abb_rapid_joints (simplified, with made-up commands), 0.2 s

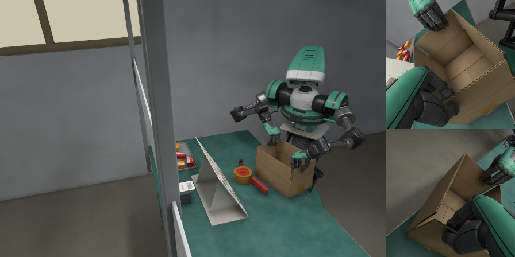R joints 66 32 -50 116 76 -83 -5, 427 6 174, 0 0 -100, 27 96 0, 0, tips 15 38 124, 19 51 126, 4 52 125, -13 52 122, -29 51 110. L joints 81 38 -50 59 102 -105 -82, 567 242 169, 0 -1 -100, 27 96 -1, 0, tips 15 -37 124, 21 -50 125, 4 -50 125, -13 -51 121, -28 -49 109. Torso joints 221. Base. Camera 1767 699 1021, -62 -64 -45, -70 71 -5
T_ROB_R: MoveAbsJ [66.4,32.4,-49.6,115.9,75.5,-82.8,-4.7], v10, fine, tool0;
T_ROB_R: g_MoveTo 0.0;
T_ROB_R: Set_thumb [14.6,37.6,124.3];
T_ROB_R: Set_index [19.0,50.6,125.5];
T_ROB_R: Set_middle [3.8,51.9,125.2];
T_ROB_R: Set_ring [-12.8,51.6,121.9];
T_ROB_R: Set_little [-28.8,51.2,109.6];
T_ROB_L: MoveAbsJ [81.4,38.1,-50.3,59.5,101.7,-104.6,-82.1], v10, fine, tool0;
T_ROB_L: g_MoveTo 0.0;
T_ROB_L: Set_thumb [15.0,-37.3,124.0];
T_ROB_L: Set_index [20.6,-50.4,125.4];
T_ROB_L: Set_middle [4.3,-50.4,125.4];
T_ROB_L: Set_ring [-12.7,-51.2,121.2];
T_ROB_L: Set_little [-27.8,-49.2,109.4];
Set_torso [221.0];
Set_base [0.0,0.0,0.0];

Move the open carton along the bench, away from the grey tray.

T_ROB_R: MoveAbsJ [66.1,32.5,-49.7,115.9,75.2,-82.5,-4.6], v10, fine, tool0;
T_ROB_R: g_MoveTo 0.1;
T_ROB_R: Set_thumb [18.2,60.2,115.0];
T_ROB_R: Set_index [19.4,39.3,121.3];
T_ROB_R: Set_middle [4.0,48.8,123.3];
T_ROB_R: Set_ring [-12.2,47.7,120.3];
T_ROB_R: Set_little [-28.6,49.9,109.4];
T_ROB_L: MoveAbsJ [81.3,38.2,-50.4,59.7,101.2,-104.3,-82.2], v10, fine, tool0;
T_ROB_L: g_MoveTo 0.4;
T_ROB_L: Set_thumb [17.0,-58.0,115.4];
T_ROB_L: Set_index [20.1,-38.7,120.3];
T_ROB_L: Set_middle [4.7,-43.8,122.2];
T_ROB_L: Set_ring [-12.4,-50.5,120.8];
T_ROB_L: Set_little [-26.9,-48.4,109.0];
Set_base [-0.1,0.0,0.0];
